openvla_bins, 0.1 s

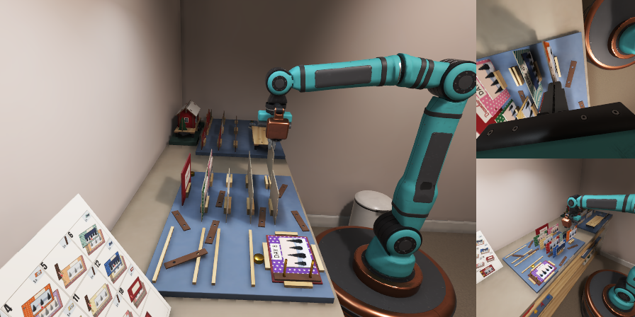R 118 -44 1056, -6 92 39, 100 5 2, 1. Base. Camera 532, 5 -92 -38

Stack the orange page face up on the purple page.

128 113 120 128 128 128 0 128 128 128
